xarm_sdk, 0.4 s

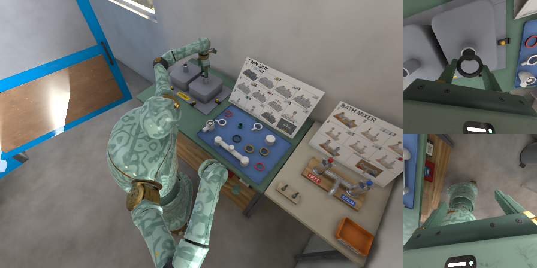R 366 -189 291, 0 0 -100, 0 -100 0, 110. L 258 676 199, 0 0 -100, 43 -90 0, 56. Base. Camera 367 -426 1067, -8 56 -83, 100 10 -3
right.set_servo_cartesian([365.8, -189.2, 291.5, 180.0, 0.1, 0.0])
right.set_gripper_position(850)
left.set_servo_cartesian([258.4, 675.6, 199.4, 179.8, 0.0, 25.6])
left.set_gripper_position(435)
base.move(0.0, 0.0, 0.0)

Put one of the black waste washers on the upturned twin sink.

right.set_servo_cartesian([365.7, -189.3, 291.7, 180.0, 0.0, 0.0])
left.set_servo_cartesian([265.3, 683.7, 185.0, 179.8, 0.0, 25.6])
left.set_gripper_position(373)
